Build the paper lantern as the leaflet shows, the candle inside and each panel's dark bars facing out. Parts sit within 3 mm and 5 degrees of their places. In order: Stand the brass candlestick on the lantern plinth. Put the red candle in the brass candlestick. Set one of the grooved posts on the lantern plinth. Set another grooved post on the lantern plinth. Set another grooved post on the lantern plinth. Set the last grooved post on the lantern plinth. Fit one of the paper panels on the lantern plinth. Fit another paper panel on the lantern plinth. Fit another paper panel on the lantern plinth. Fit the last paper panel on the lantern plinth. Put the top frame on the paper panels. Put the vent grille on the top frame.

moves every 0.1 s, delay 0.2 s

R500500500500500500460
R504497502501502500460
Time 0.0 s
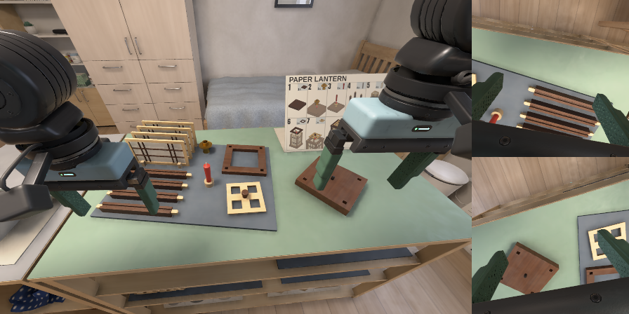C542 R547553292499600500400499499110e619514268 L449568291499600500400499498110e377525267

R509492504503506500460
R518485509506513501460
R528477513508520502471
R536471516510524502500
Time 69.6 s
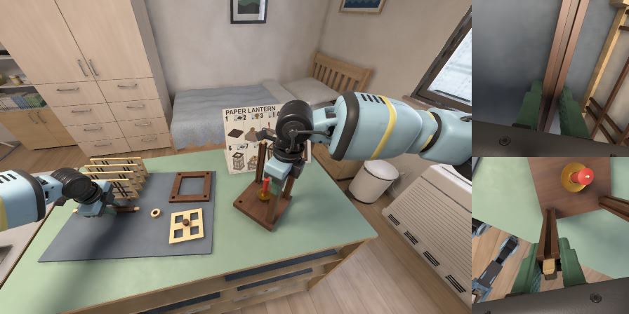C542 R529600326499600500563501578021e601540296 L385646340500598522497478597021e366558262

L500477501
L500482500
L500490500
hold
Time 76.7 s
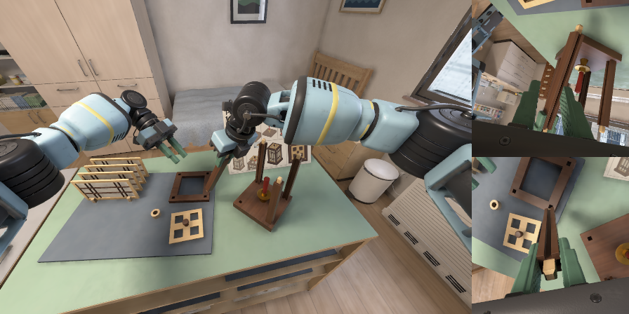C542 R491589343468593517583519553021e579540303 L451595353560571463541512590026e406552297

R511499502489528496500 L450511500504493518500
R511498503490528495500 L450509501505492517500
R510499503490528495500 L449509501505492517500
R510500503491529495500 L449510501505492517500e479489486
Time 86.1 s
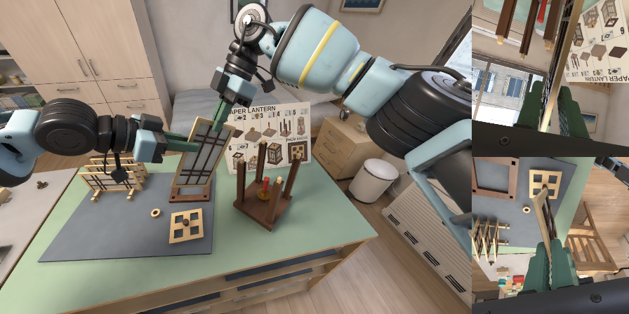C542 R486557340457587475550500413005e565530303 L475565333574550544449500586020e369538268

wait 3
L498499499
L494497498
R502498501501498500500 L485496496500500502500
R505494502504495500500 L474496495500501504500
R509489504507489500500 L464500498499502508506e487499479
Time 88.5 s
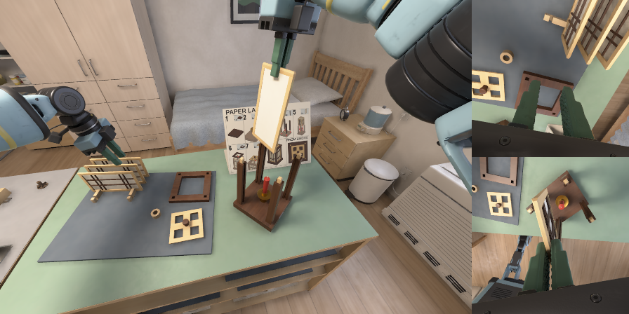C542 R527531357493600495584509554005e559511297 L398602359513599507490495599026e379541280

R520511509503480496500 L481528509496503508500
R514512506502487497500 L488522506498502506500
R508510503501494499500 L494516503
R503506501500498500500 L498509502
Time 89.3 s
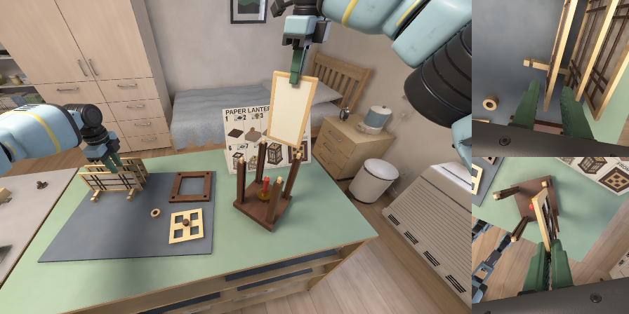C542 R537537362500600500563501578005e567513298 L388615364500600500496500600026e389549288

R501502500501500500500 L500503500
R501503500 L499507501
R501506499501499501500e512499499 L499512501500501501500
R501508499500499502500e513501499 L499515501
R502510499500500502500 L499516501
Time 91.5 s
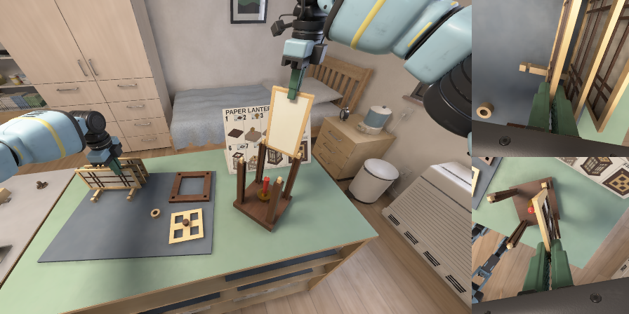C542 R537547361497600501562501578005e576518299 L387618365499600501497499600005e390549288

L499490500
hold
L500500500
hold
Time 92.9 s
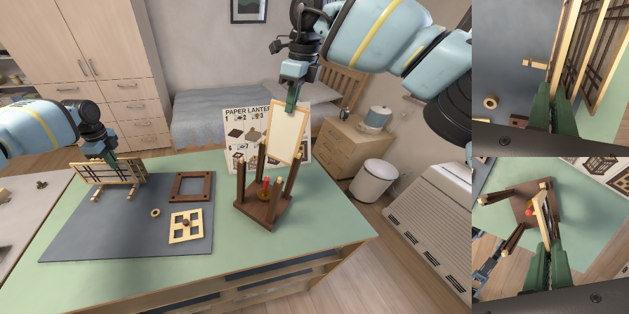C542 R537560361498600501562501578005e582525300 L387612365499600501497499600005e389547288

R500536500
R500536500
R500536500
R500535500
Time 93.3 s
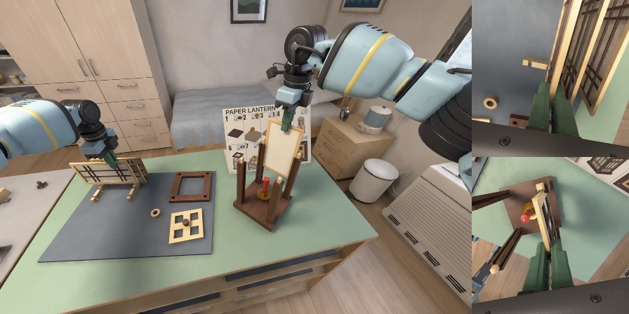C542 R537575361497600501562501578005e586533301 L387612365499600501497499600005e389547288

R500534500
R500529500
R500524500
R500516500
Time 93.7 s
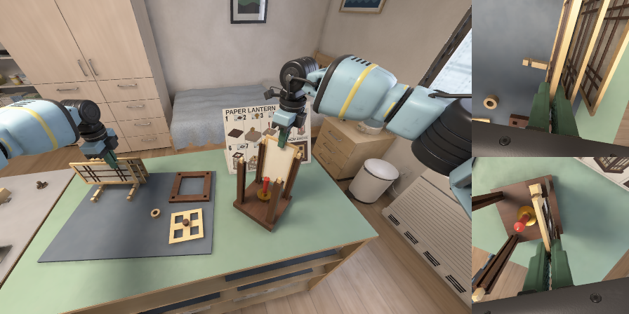C542 R537590361497600501563501578005e588540301 L387612365499600501497499600005e389547288

R500512500
R500507500
R500505500
hold
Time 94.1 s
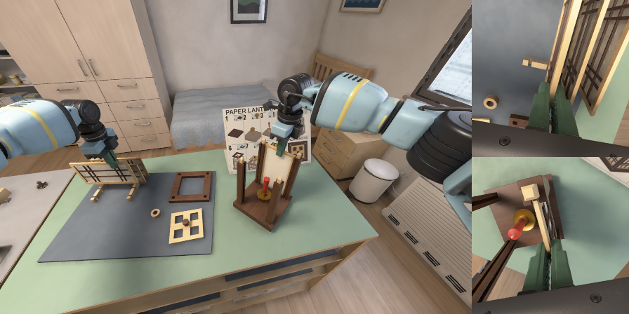C542 R537597361497600501562501578005e588543301 L387612365499600501497499600005e389547288

hold
hold
R500502500500500500515 L504494500499501499500
L509486499499502497500
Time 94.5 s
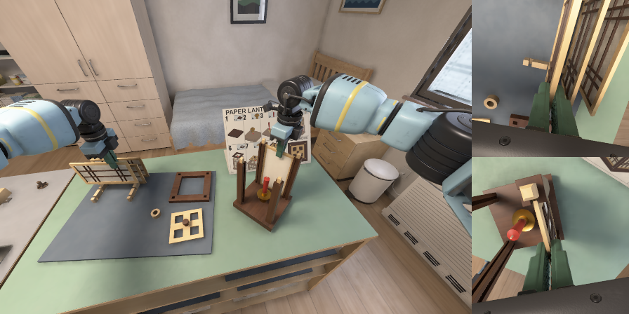C542 R537597361497600501562501578005e588543301 L387612365499600501497499600005e389547288

L520477497497504494500
L530471494495505491500
L540470492494507488500e508488505
L546472491493508485500e510490506
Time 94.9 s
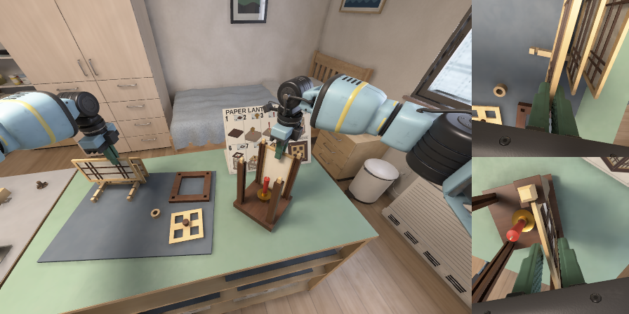C542 R537597361497600501562501578020e588543301 L395604363507600496502504600005e390544288

R500496500 L549474491493509484500e512494507
R499490499 L549476491494509484500
R495477498501499502500 L550473491495508484500
R491469495502498503512 L549475490494507484500
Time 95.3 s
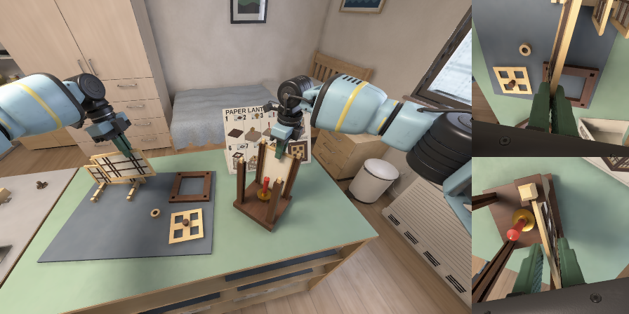C542 R537595361497600501562501578020e588542301 L416592359528595485516511598005e394541291

R484461492504498506500 L549475491495508483500
R477459488505497508500 L549475491495508483500e514499507
R470459485506496509500 L549474491496507483500e513499507
R466461483506496510500 L548473491496506483500e513501506
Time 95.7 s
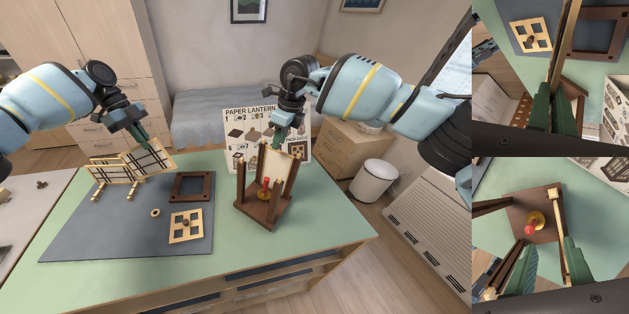C542 R531580358489599506560502580032e590536300 L437582355547584474530513595005e400541294

R463462482506496511500 L548474491497506482500e513503507
R462464481507496510500 L548475492497506482500e515504507
R462465481507496510500 L545475493497505483500
R461465481507496510500 L542475493498505484500
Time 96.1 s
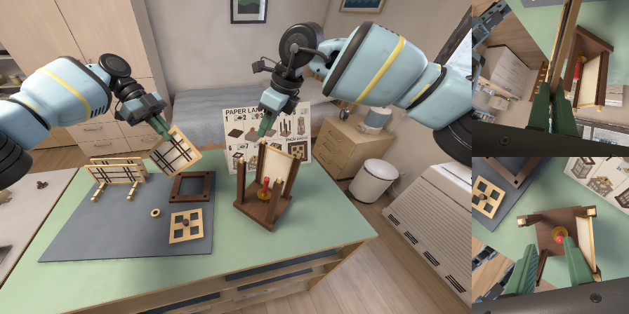C542 R515564350474596515554502584032e591530299 L458571352564568465541508591005e405542297

R462469482506497510500 L535480494498504486500
R463474485506497509500 L528484495499503489500
R468485490505497507500e490492501 L519489497499501493500
R474494494503498504500e490494501 L511493498499501495500
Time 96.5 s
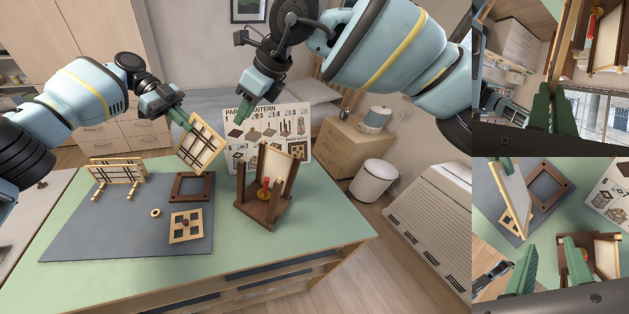C542 R497549342459588523549501587032e587526299 L475562349574553459548501588005e411544299

R484501497502499502500e492499502 L505497499
R491504500
hold
R499501501
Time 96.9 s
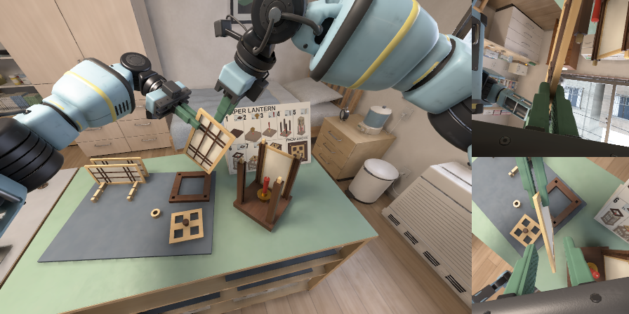C542 R491550341457587524548500588032e583525300 L477560349576550458549500587005e412545299

R500500500
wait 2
R499503500
R497508500499500499500
R494514500498500498500
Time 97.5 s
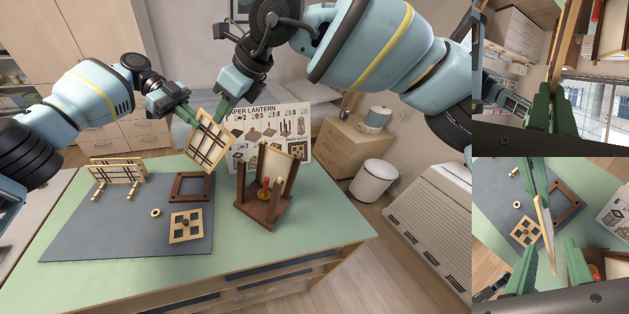C542 R491550341456587524548500588032e583525300 L477560349576550458549500587005e412545299

R493518500498500498500
R492521501498500497500
R491523501498499497500
R490524500497499497500
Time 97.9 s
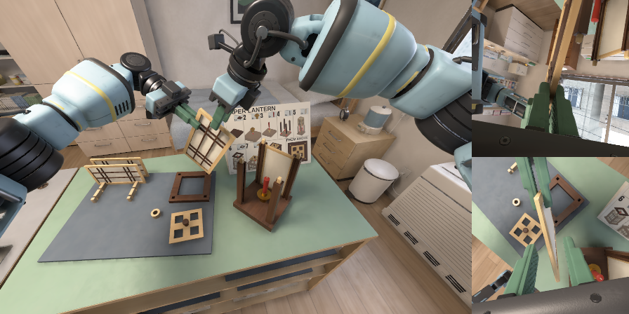C542 R489556341459588522548501588032e580528301 L477560349576550458549500587005e412545299

R491525500497500497500
R490524501498500497500
R491524503
R491522503
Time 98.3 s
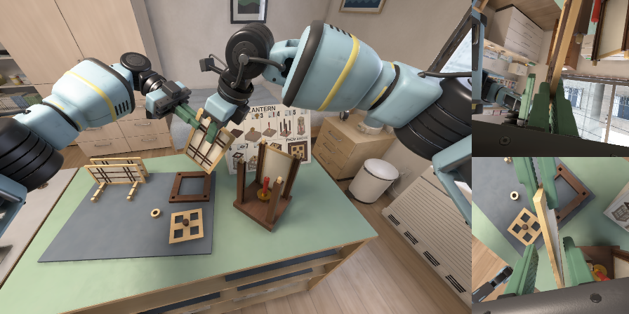C542 R485567341463591518548502588032e574532303 L477560349576550458549500587005e412544299

R493518503500500500500
R495513501
R496510501
hold
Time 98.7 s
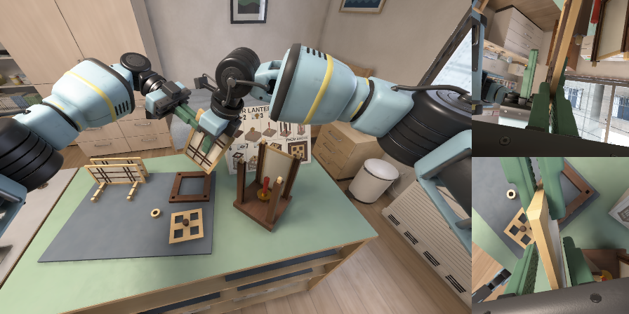C542 R481574343463591518548502588032e572535304 L476561349575551458548501588005e412545299

R498505500499500498468
hold
hold
hold
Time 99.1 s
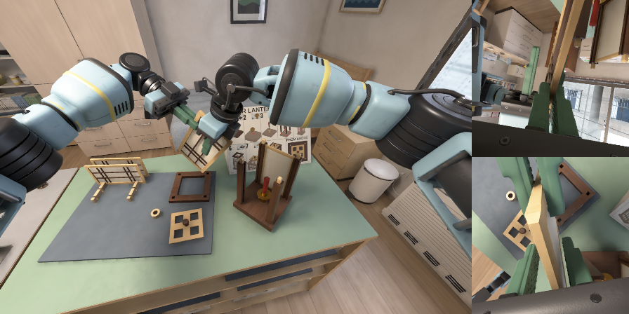C542 R481575343463591519548501588010e572536304 L475561349575551458549501587005e412544299

hold
hold
R498503498499499498526
R499503498
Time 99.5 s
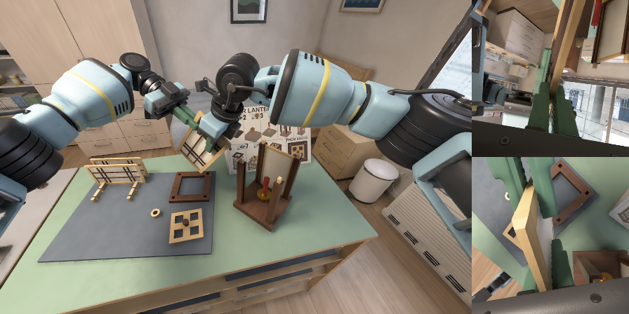C542 R481575343463591518549502587006e572536304 L475561349575551457549501587005e412544299

R501501499
R502500499500499498500
R503498500
R503497500
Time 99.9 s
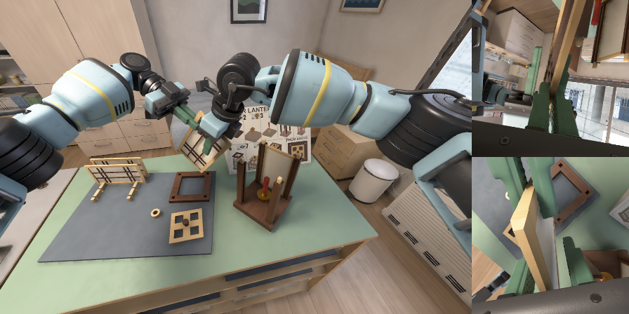C542 R482575343463591518548502588032e573536304 L476561349575551458549500587005e412544299

R503493499501500500500
R504489499502500502500
R504483499503500504500
R504479498504500507500
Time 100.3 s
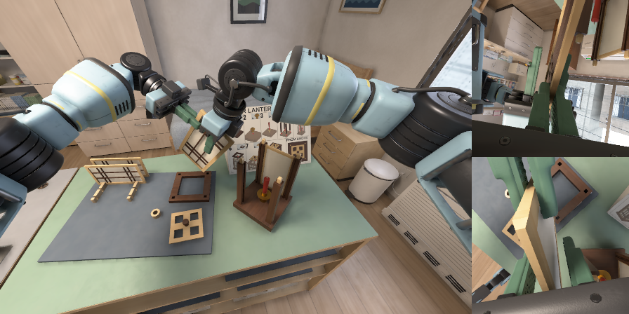C542 R483573343463591519548501588032e575535303 L477560349576550458549500587005e412545299

R503477499505500509500
R503479499505500509500
R502484499504500507500
R501490499502500505500
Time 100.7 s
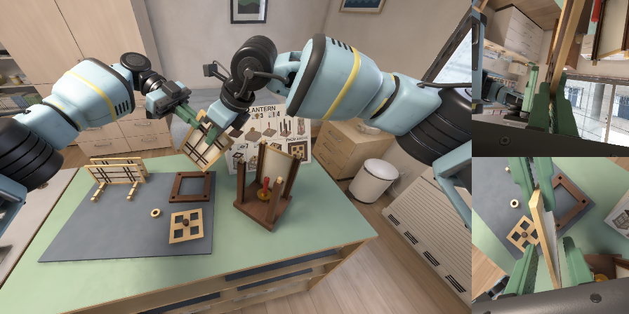C542 R485564343454585524548501588032e582533302 L477560349576550458549500587005e412545299

R500495500501500503500
hold
hold
hold
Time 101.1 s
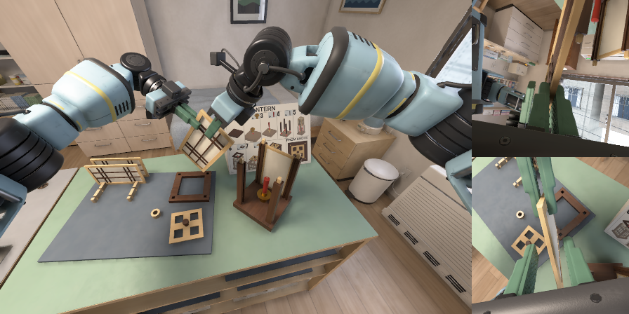C542 R485560342448581527548501588032e584534301 L477560349576550458549500587005e412545299

R501501501
hold
R502501502
R502500502500500500468
R501500501
